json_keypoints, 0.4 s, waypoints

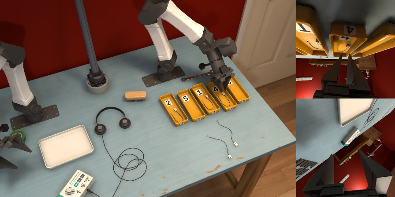R 316 -369 115, 61 55 -57, -23 81 53, 75. L 265 489 42, 66 15 -74, -6 99 14, 18. Camera 1048 -201 1189, -58 25 -77, 39 92 0
{"right": {"points": [242.0, -435.2, 183.3, 326.7, -407.9, 89.9, 304.6, -330.7, 140.7]}, "left": {"points": [185.8, 470.8, 130.5, 263.8, 507.3, 44.8, 266.2, 469.9, 39.4]}}

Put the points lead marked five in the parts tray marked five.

{"left": {"points": [184.8, 474.2, 108.7, 262.2, 511.2, 22.6, 264.9, 473.7, 17.3]}}
